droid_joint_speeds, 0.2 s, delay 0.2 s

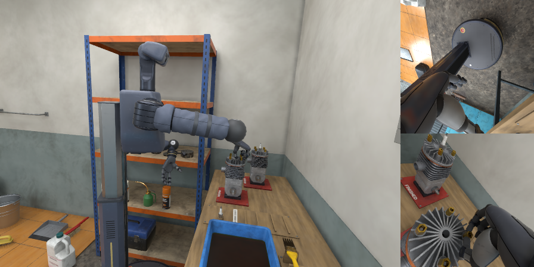R joints 82 10 -94 88 45 -78 84, 580 56 254, 0 1 -100, 100 1 0, 3, tips 18 34 106, 18 59 108, 7 43 64, -10 41 57, -21 40 52. L joints -39 14 9 135 54 -101 136, 199 149 119, 26 -88 -40, 57 -20 80, 96, tips 15 12 123, 21 -106 124, 4 -106 125, -13 -107 122, -28 -104 102. Torso joints 830. Base. Camera 116 -969 602, 20 96 -18, 98 -19 5

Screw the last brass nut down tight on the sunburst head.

[-0.01, 0.00, 0.02, 0.00, 0.00, -0.06, 0.06, 0.97, -0.003, -0.025, 0.011, -0.005, 0.030, 0.015, 0.000, -0.006, 0.005, 0.002, -0.006, 0.006, 0.000, 0.000, 0.000, -0.01, -0.01, -0.01, 0.01, -0.02, 0.01, 0.00, 0.00, 0.000, 0.000, 0.000, 0.000, 0.000, 0.000, 0.000, 0.000, 0.000, 0.000, 0.000, 0.000, 0.000, 0.000, 0.000, 0.001, 0.000, 0.000, 0.00]
